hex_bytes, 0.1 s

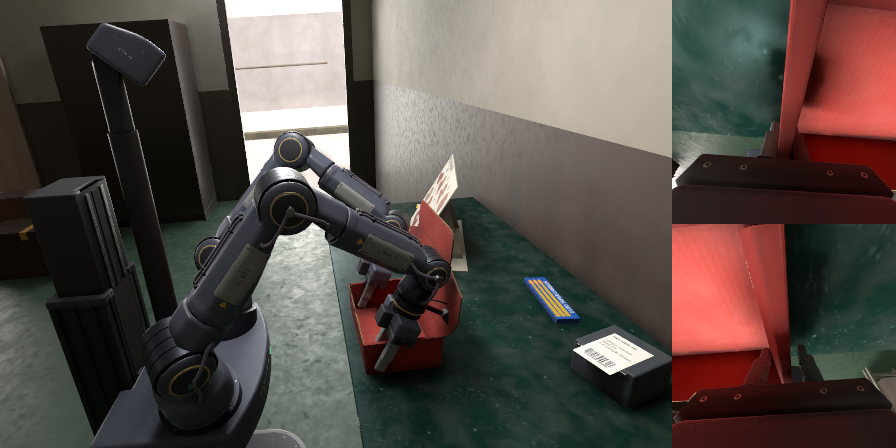R 55 584 707, -45 89 -4, 10 0 -99, 37. L 33 596 947, -39 92 -4, 10 0 -100, 13. Base. Camera 622, -2 37 93, 100 6 0

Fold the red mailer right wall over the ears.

800800800800800800EE5800800800800800800E16800800800
